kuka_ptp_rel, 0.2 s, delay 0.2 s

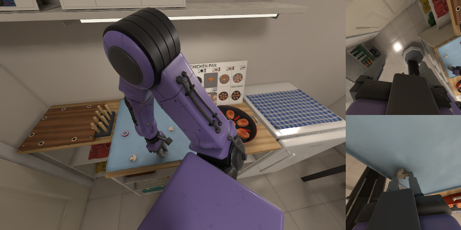R joints 148 -10 1 135 22 -39 -15, 281 -238 28, -35 -5 -94, 31 -95 -6, 30. L joints 151 44 50 78 -2 -135 75, 493 320 405, 0 0 -100, 0 -100 0, 94. Torso joints 748. Base. Head -54 49. Camera 96 -64 611, 38 -54 -75, -81 -58 0

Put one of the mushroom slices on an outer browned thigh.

R: PTP_REL {A1 2.75, A2 2.06, A3 -6.26, A4 -0.25, A5 -4.00, A6 -3.43, A7 -4.13}
R: GRIP(26.1)
L: PTP_REL {A1 -0.27, A2 -0.29, A3 0.06, A4 -0.34, A5 0.01, A6 0.04, A7 -0.10}
